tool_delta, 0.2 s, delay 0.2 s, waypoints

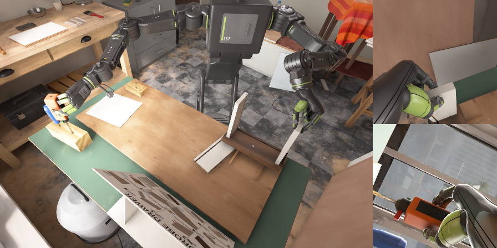R -490 552 578, -93 28 -24, 24 -3 -97, 36, tips 15 21 124, 24 72 125, 6 72 125, -10 43 56, -22 42 51. L 400 528 464, -25 90 -35, -81 0 59, 1, tips 15 -35 124, 16 -58 126, 7 -45 63, -10 -43 56, -22 -42 51. Base. Camera 1594, 1 74 67, 100 -1 0

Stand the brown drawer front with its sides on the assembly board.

R529500508500500499485t506545480i497475492m499478491r500499500l500500500 L500500500500499501499t505462479i510543472m500501501r500501500l501501501 B500500500
